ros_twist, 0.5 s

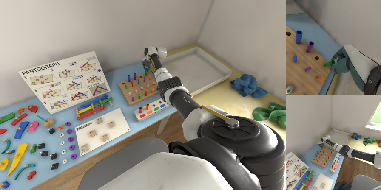R 653 -400 85, 0 0 -100, 98 17 0, 5, tips 15 33 125, 15 62 126, 6 44 74, -10 40 66, -21 39 60. Base. Head -29 54. Camera 70 -40 702, 50 -28 -82, -48 -88 1

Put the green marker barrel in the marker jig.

twist: {linear: {x: 0.000, y: -0.001, z: 0.023}, angular: {x: 0.00, y: 0.00, z: 0.02}}
gripper: {position: 0.000}
thumb: {thumb_x: 0.001, thumb_y: 0.009, thumb_z: -0.003}
index: {index_x: 0.002, index_y: -0.010, index_z: -0.003}
middle: {middle_x: 0.000, middle_y: 0.000, middle_z: -0.010}
ring: {ring_x: 0.000, ring_y: 0.000, ring_z: -0.008}
little: {little_x: 0.002, little_y: 0.000, little_z: -0.008}
cmd_vel: {linear: {x: 0.000, y: 0.000}, angular: {z: 0.000}}
head: {pan: 0.00, tilt: 0.00}
